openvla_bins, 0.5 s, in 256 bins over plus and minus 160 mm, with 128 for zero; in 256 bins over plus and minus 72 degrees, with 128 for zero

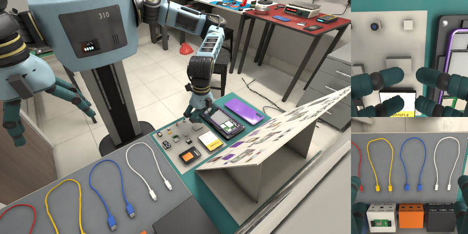R -248 5 356, 3 70 71, 83 -41 37, 112, tips 19 -66 131, 19 66 131, -19 66 131, -19 -66 131. L 101 12 679, 9 76 64, 85 -40 35, 11, tips 19 14 109, 19 -13 109, -19 -13 109, -19 14 109. Base. Camera 1297, -3 -70 -71

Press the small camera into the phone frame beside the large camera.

128 128 128 128 128 128 255 128 128 128 128 128 128 128 128 128 128 128 128 99 132 140 128 126 126 24 128 128 128 128 128 128 128 128 128 128 128 128 128 128 128
